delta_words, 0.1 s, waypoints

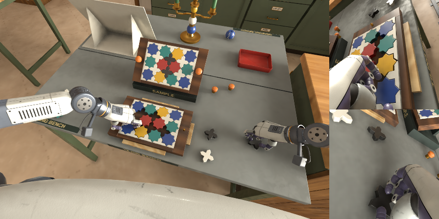R 366 628 243, 0 100 0, -77 0 64, 14, tips 17 25 107, 18 66 108, 6 43 71, -10 40 63, -21 40 57. L -153 605 297, 0 100 0, -99 0 -10, 30, tips 16 -16 107, 16 -78 108, 6 -44 69, -10 -40 61, -21 -39 55. Head 8 57. Camera 630, 0 84 54, 100 0 0

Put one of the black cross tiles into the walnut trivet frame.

R left 4 up 15 close 14t502518493i503483492m500500497r500500497l501499499 L left 5 up 15 tipaway 0 close 1t500499499i500500500m500501505r500500501l500499503 E499500
